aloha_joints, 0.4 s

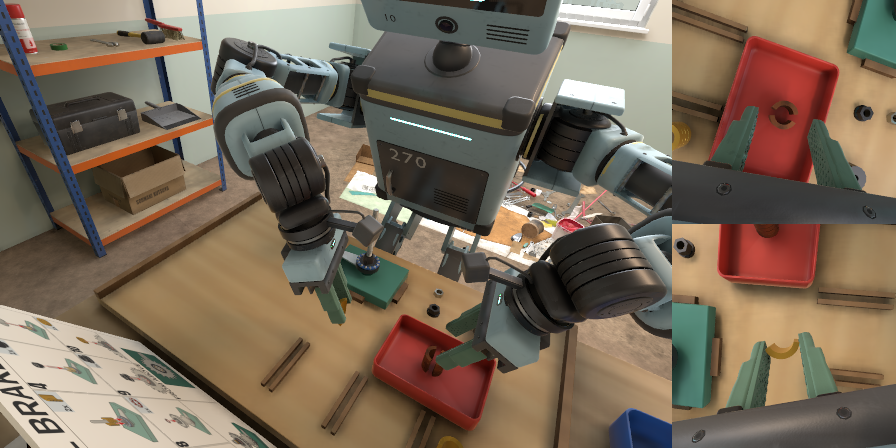R joints 135 9 -107 71 -54 68 -55, 562 41 100, -10 36 -93, 95 31 1, 28. L joints 117 53 -81 101 -72 75 -37, 525 196 92, 1 -47 -88, -99 -10 4, 47. Torso joints 359. Base. Camera 874 200 495, -70 -40 -59, -53 84 6
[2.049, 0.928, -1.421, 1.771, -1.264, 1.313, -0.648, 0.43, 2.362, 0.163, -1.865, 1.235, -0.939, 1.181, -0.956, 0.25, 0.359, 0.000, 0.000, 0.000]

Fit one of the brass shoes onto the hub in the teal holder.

[2.196, 0.857, -1.530, 1.730, -1.411, 1.377, 0.022, 0.43, 2.561, 0.396, -1.912, 1.710, -0.952, 1.049, -0.612, 0.00, 0.360, 0.000, 0.000, 0.000]
